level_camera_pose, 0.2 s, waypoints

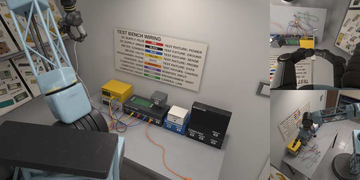R -333 387 1190, 4 98 18, -86 -6 50, 0, tips 0 -15 158, 30 126 155, 0 6 160, -30 126 155. Base. Camera 975, 1 52 86, 100 -2 0
R417597548504598518414494550000t500500500i500500500m500500500r500500500 B500500500

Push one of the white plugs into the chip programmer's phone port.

Rt500503498m500495497
